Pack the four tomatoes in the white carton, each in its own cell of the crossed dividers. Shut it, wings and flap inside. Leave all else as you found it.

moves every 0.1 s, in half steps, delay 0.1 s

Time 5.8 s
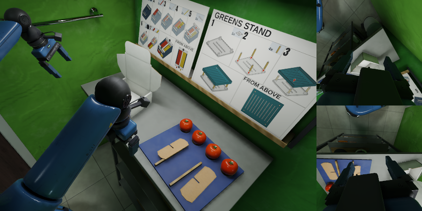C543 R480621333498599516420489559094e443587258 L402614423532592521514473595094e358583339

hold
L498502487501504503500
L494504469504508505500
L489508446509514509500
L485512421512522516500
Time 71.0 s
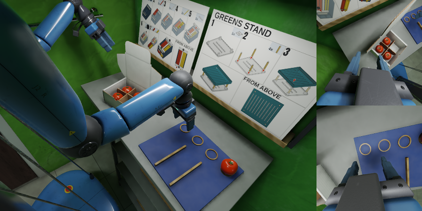C543 R539637371522596516557501418069e463585311 L449602458560580498496500400051e380584393

R570500427501512498500
R571502425501514498500
R570502424499514497500
R570500424499512497500
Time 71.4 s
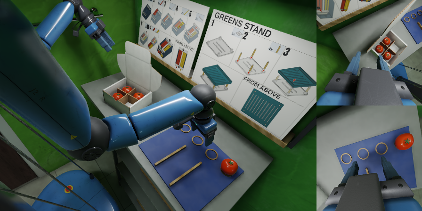C543 R557637352525596514548501412069e471584309 L449602458560580498496500400051e380584393

R569500426501512498500
R567500429501512498500
R554500441501510498500
R537500459499508497500
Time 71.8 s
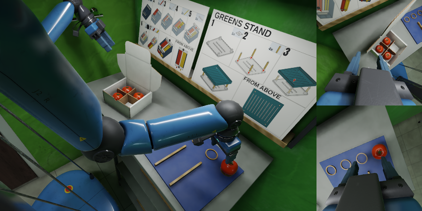C543 R571638338527595513541501409069e478582308 L449602458560580498496500400051e380584393

R520500477
R508498490
R501498498500500500500
hold
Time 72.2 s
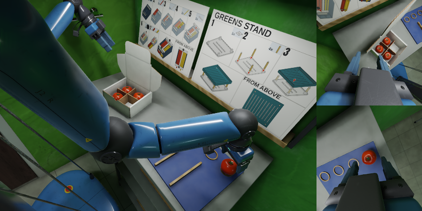C543 R576638332528595512537500407069e482581307 L449602458560580498496500400051e380584393

hold
R503518504
R508536507
R510542508
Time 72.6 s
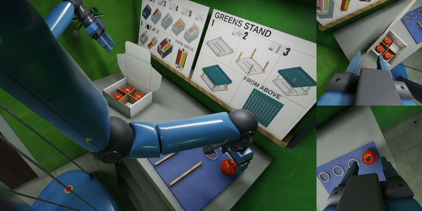C543 R576639332528595512537500407069e482581307 L449602458560580498496500400051e380584393

R510540508
R509534505
R508526502
R503514502499500502500
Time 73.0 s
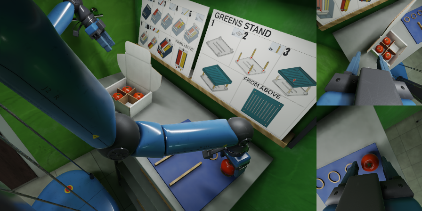C543 R579648334528595512537500407069e485579309 L449602458560580498496500400051e380584393

hold
hold
R498500499500500500497
hold
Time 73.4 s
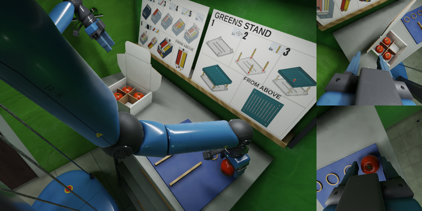C543 R579650334528595511537500407069e487578309 L449602458560580498496500400051e380584393

hold
R500498500500500500497
hold
R500500500500500500497
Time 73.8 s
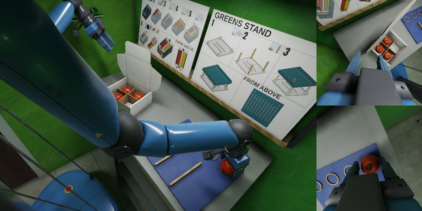C543 R579650334527595511537500407064e487578309 L449602458560580498496500400051e380584393

hold
R500500500500500500497
hold
R498498499500500500497
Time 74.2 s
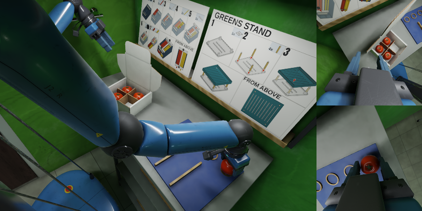C543 R579650334527595511537500407058e487578309 L449602458560580498496500400051e380584393

hold
R500500500500500500497
hold
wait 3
R494480499
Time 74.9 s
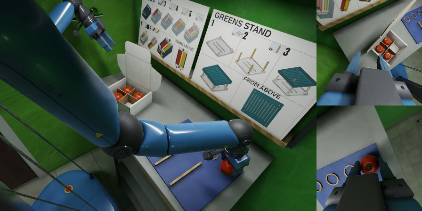C543 R579650334528595511537500407054e487578309 L449602458560580498496500400051e380584393

R485460498
R471446507501498498500
R453442522501494498500
R438456546500490500500
